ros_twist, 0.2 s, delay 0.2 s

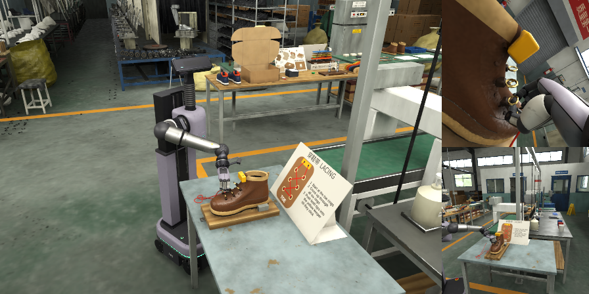R 589 -285 118, 19 -18 -96, 69 -67 27, 0, tips 15 33 91, 16 44 92, 5 37 57, -8 35 50. Base. Camera 1423 -1220 968, -61 66 -44, 74 68 -1

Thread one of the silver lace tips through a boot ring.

twist: {linear: {x: 0.002, y: 0.003, z: 0.016}, angular: {x: 0.66, y: -0.30, z: 0.00}}
gripper: {position: 0.000}
thumb: {thumb_x: 0.000, thumb_y: 0.000, thumb_z: 0.000}
index: {index_x: 0.000, index_y: 0.000, index_z: 0.000}
middle: {middle_x: 0.000, middle_y: 0.000, middle_z: 0.000}
ring: {ring_x: 0.000, ring_y: 0.000, ring_z: 0.000}
cmd_vel: {linear: {x: 0.000, y: 0.000}, angular: {z: 0.00}}
